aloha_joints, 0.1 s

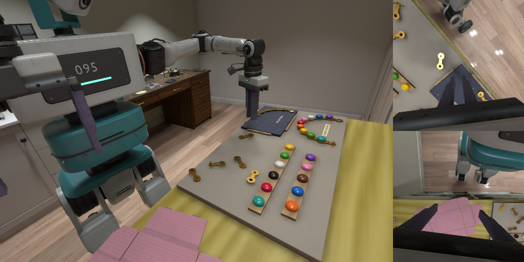R joints 108 41 -76 126 -63 102 -91, 305 -139 1053, 0 0 -100, 0 100 0, 128. L joints 75 104 -79 116 -89 85 -103, 292 509 895, 0 1 -100, -91 41 0, 20. Torso joints 335. Base. Camera 666 -126 1221, -67 58 -47, 69 71 -10
[1.314, 1.824, -1.382, 2.018, -1.549, 1.487, -1.798, 0.16, 1.890, 0.717, -1.333, 2.193, -1.105, 1.780, -1.586, 1.00, 0.335, 0.000, 0.000, 0.000]

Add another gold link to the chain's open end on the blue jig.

[1.292, 1.720, -1.348, 2.133, -1.566, 1.505, -1.780, 0.16, 1.890, 0.717, -1.333, 2.193, -1.105, 1.779, -1.586, 1.00, 0.335, 0.000, 0.000, 0.000]
